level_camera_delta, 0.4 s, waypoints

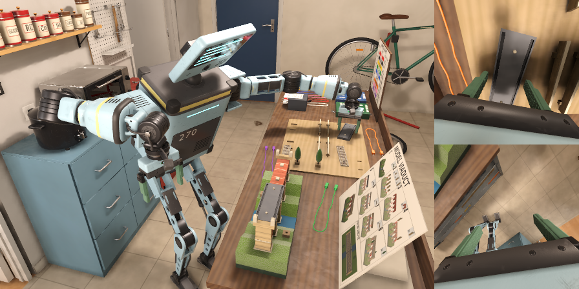R -188 573 778, 0 100 0, -74 0 -67, 110. L 647 757 1489, 0 100 0, -85 0 52, 77. Base. Camera 788, -2 48 88, 100 5 0

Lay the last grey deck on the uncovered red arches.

R500500500 L499508500 B500500500
